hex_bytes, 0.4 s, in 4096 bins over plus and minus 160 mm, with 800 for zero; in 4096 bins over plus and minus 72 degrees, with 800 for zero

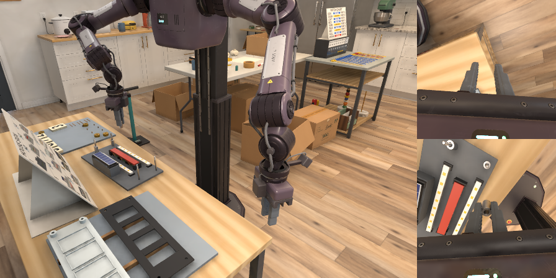R -384 484 1114, 0 100 0, 18 0 98, 14. L 148 502 551, 0 100 0, 28 0 -96, 26. Base. Camera 618, -1 46 89, 100 1 0

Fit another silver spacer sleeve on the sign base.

3834737F180180761EFFF801804803800800800C3E800800800
